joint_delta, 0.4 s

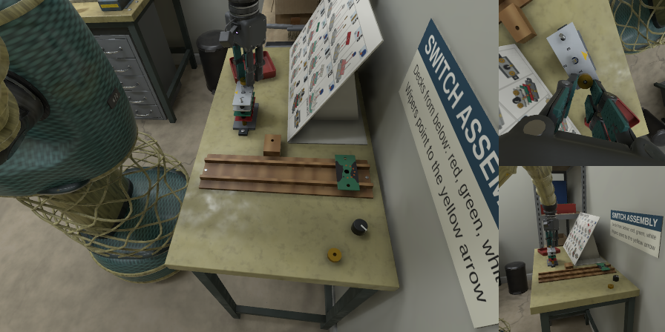R joints 133 21 61 117 -56 -66 34, 565 53 106, -1 -1 -100, -69 72 0, 24. Torso joints 427. Camera 642 -550 521, -11 59 -80, 99 7 -8

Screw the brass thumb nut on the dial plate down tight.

R517493480500516517590490
